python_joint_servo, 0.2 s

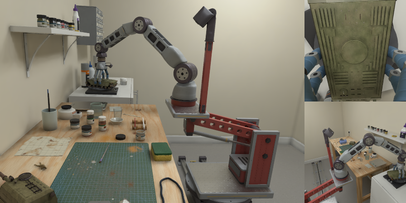R joints 32 44 77 0 59 -101, 873 -351 102, 0 -1 -100, 36 93 0, 105, tips 18 -61 147, 18 60 147, -18 60 147, -18 -61 147. Torso joints 334. Base. Camera 647 1461 420, -9 -96 -25, -100 8 5
arm.servo_j([0.553, 0.762, 1.351, -0.002, 1.022, -1.756])
arm.gripper.move(0.105)
arm.move_thumb(0.018, -0.061, 0.147)
arm.move_index(0.018, 0.060, 0.147)
arm.move_middle(-0.018, 0.060, 0.147)
arm.move_ring(-0.018, -0.061, 0.147)
torso.move(0.334)
base.move(0.000, 0.000, 0.000)

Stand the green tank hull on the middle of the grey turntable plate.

arm.servo_j([0.553, 0.761, 1.355, -0.004, 1.014, -1.754])
arm.gripper.move(0.090)
arm.move_thumb(0.018, -0.054, 0.149)
arm.move_index(0.018, 0.047, 0.150)
arm.move_middle(-0.018, 0.047, 0.150)
arm.move_ring(-0.018, -0.047, 0.150)
